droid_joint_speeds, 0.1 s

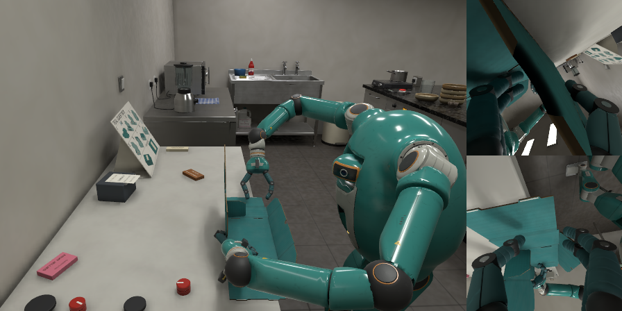R joints 76 73 -78 111 -69 49 46, 411 -143 38, -3 55 -84, -100 4 6, 60, tips 0 -40 146, 12 37 147, -12 38 146. L joints 42 60 -40 82 -42 60 -33, 488 174 44, 8 -93 -35, 84 -13 53, 66, tips 0 42 145, 12 -40 147, -12 -41 146. Torso joints 477. Base. Camera 469 1003 636, 3 -93 -36, -100 -4 2

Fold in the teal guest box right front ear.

[-0.09, 0.28, -0.11, 0.55, -0.27, -0.27, 0.65, 0.52, 0.000, 0.000, 0.000, 0.000, 0.000, 0.000, 0.000, 0.000, 0.000, 0.00, 0.00, 0.00, 0.00, 0.00, 0.00, 0.00, 0.38, 0.000, 0.000, 0.000, 0.000, 0.000, 0.000, 0.000, 0.000, 0.000, 0.000, 0.000, 0.000, 0.00]
